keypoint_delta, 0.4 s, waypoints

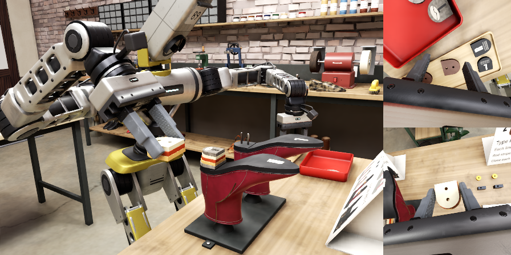R -45 152 464, 58 74 -33, -50 0 -87, 48. L 351 383 1092, 1 100 0, -98 1 -20, 66. Base. Camera 462, -1 26 96, 100 4 0

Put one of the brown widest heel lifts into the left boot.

R500500500493500489506500512 L468524537514499466482500536 B500500500
